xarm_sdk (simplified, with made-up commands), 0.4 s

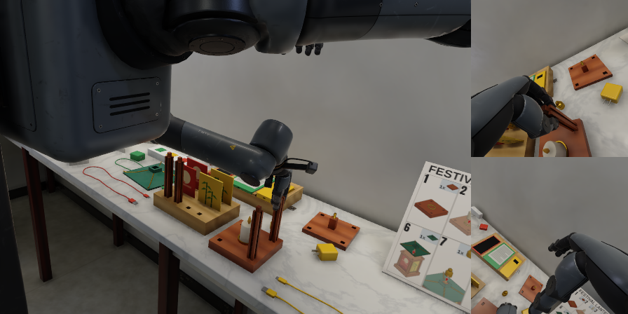R 552 -118 502, 0 0 -100, 100 0 0, 96, tips 17 -13 122, 29 106 123, 6 107 125, -18 107 121. L 494 -162 140, 4 0 -100, -97 -24 -4, 10, tips 16 -32 123, 25 -63 125, 6 -53 124, -14 -43 56. Base. Camera -208 -432 537, 81 47 -36, 53 -84 10
right.set_servo_cartesian([552.1, -118.3, 501.6, -180.0, 0.0, 90.0])
right.set_gripper_position(850)
right.move_thumb(16.8, -12.7, 121.9)
right.move_index(29.1, 106.0, 123.5)
right.move_middle(5.6, 107.0, 124.6)
right.move_ring(-18.0, 106.8, 121.1)
left.set_servo_cartesian([493.7, -161.8, 139.8, -177.8, -0.5, -76.2])
left.set_gripper_position(87)
left.move_thumb(16.4, -31.7, 123.4)
left.move_index(24.9, -62.7, 124.9)
left.move_middle(5.6, -53.3, 124.3)
left.move_ring(-13.6, -43.1, 56.1)
base.move(0.0, 0.0, 0.0)

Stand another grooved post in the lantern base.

right.set_servo_cartesian([552.4, -118.5, 501.5, -180.0, 0.0, 90.1])
left.set_servo_cartesian([493.9, -162.3, 150.0, -177.8, -0.5, -75.9])
left.set_gripper_position(279)
left.move_thumb(16.4, -22.5, 123.4)
left.move_index(26.1, -71.7, 124.8)
left.move_middle(5.6, -69.9, 124.4)
left.move_ring(-13.6, -41.9, 61.3)
